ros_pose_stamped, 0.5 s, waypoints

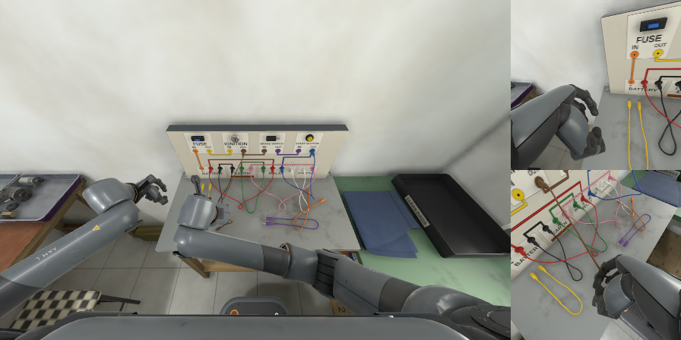R 414 166 140, 26 59 -77, 27 -81 -52, 0, tips 17 50 105, 25 59 108, 6 45 63, -14 42 56. L 469 331 167, 13 -36 -92, -81 -57 11, 10, tips 17 -28 108, 26 -65 109, 6 -44 75, -13 -40 67. Base. Head 0 49. Camera 128 1 699, 66 0 -75, 0 -100 0
right_pose: {position: {x: 0.4137, y: 0.1659, z: 0.1403}, orientation: {x: -0.935, y: -0.093, z: -0.169, w: 0.297}}
right_gripper: {position: 0.0000}
right_thumb: {thumb_x: 0.0170, thumb_y: 0.0503, thumb_z: 0.1053}
right_index: {index_x: 0.0250, index_y: 0.0586, index_z: 0.1077}
right_middle: {middle_x: 0.0056, middle_y: 0.0450, middle_z: 0.0630}
right_ring: {ring_x: -0.0135, ring_y: 0.0425, ring_z: 0.0563}
left_pose: {position: {x: 0.4691, y: 0.3309, z: 0.1673}, orientation: {x: 0.875, y: -0.443, z: 0.142, w: 0.134}}
left_gripper: {position: 0.0101}
left_thumb: {thumb_x: 0.0170, thumb_y: -0.0278, thumb_z: 0.1076}
left_index: {index_x: 0.0256, index_y: -0.0650, index_z: 0.1089}
left_middle: {middle_x: 0.0056, middle_y: -0.0439, middle_z: 0.0748}
left_ring: {ring_x: -0.0131, ring_y: -0.0404, ring_z: 0.0667}
base: {forward: 0.0000, left: 0.0000, turn_left: 0.000}
head: {pan: 0.002, tilt: 0.850}

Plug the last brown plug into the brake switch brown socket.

right_pose: {position: {x: 0.4253, y: 0.1132, z: 0.0746}, orientation: {x: -0.978, y: -0.113, z: -0.118, w: 0.127}}
right_gripper: {position: 0.0002}
right_thumb: {thumb_x: 0.0188, thumb_y: 0.0545, thumb_z: 0.1022}
right_index: {index_x: 0.0242, index_y: 0.0530, index_z: 0.1046}
right_middle: {middle_x: 0.0056, middle_y: 0.0451, middle_z: 0.0630}
right_ring: {ring_x: -0.0134, ring_y: 0.0425, ring_z: 0.0562}
left_pose: {position: {x: 0.4692, y: 0.3307, z: 0.1673}, orientation: {x: 0.875, y: -0.443, z: 0.142, w: 0.134}}
left_gripper: {position: 0.0102}
left_thumb: {thumb_x: 0.0168, thumb_y: -0.0275, thumb_z: 0.1077}
left_index: {index_x: 0.0254, index_y: -0.0651, index_z: 0.1088}
left_middle: {middle_x: 0.0056, middle_y: -0.0440, middle_z: 0.0741}
left_ring: {ring_x: -0.0132, ring_y: -0.0405, ring_z: 0.0670}
base: {forward: -0.0001, left: 0.0000, turn_left: 0.000}
head: {pan: 0.004, tilt: 0.851}
